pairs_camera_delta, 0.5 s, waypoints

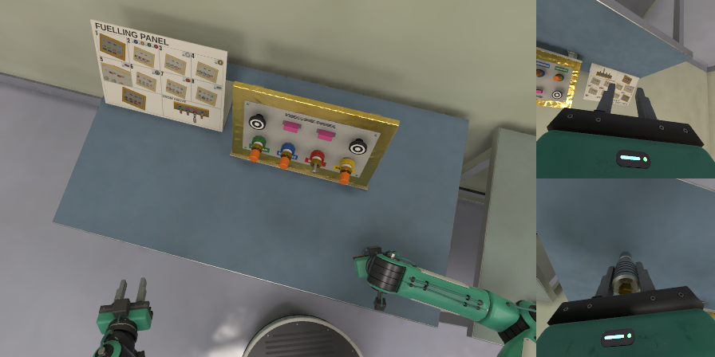R 288 223 1169, 8 1 100, -98 17 8, 37. L -334 263 1029, -8 -57 82, -100 9 -3, 38. Base. Camera 1324, 0 -26 -97

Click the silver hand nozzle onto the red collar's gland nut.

R: position x=-109 y=-79 z=-31 rotation rx=+33.2 ry=+4.0 rz=+10.6 grip=-10 | L: position x=+0 y=+0 z=+0 | base forward=+0 left=+0 turn_left=+0.0
